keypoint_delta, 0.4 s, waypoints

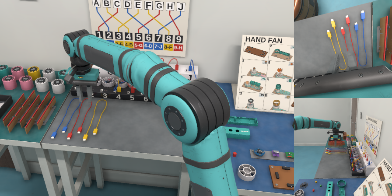R -233 705 954, 0 100 -4, -99 0 11, 24. Base. Camera 1607, 0 59 81, 100 0 0

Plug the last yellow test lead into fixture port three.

R510542456488477407488477406 B500500500
